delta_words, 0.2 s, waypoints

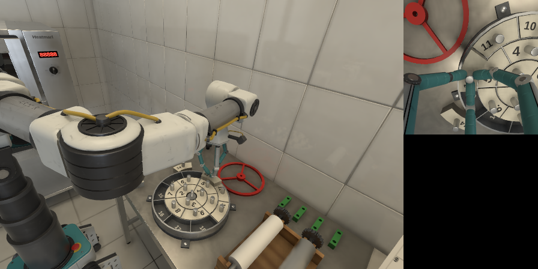R 67 474 531, -1 100 3, -79 1 -61, 9, tips 0 -13 199, 9 5 199, -8 4 200. Base. Camera 543, 4 51 86, 100 -7 0

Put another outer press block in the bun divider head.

R down 8 close 9t500511496i488492494m512491495 B500500500
